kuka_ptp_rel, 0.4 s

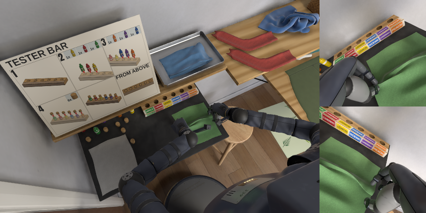R joints 6 48 -43 105 11 -47 61, 450 -242 29, 1 14 -99, 100 -7 0, 19, tips 14 23 124, 16 71 126, 6 43 74, -10 40 66, -21 39 59. L joints 45 13 -92 88 8 -66 92, 463 -61 36, -1 -14 -99, -100 7 0, 0, tips 16 -37 124, 17 -52 124, 7 -45 63, -10 -43 56, -22 -42 51. Torso joints 819. Base. Camera 200 219 1085, 38 -20 -90, -47 -88 0

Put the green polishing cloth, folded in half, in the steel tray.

R: PTP_REL {A1 -0.07, A2 -0.25, A3 -0.05, A4 -0.19, A5 -0.26, A6 0.06, A7 0.05}
R: GRIP(17.2)
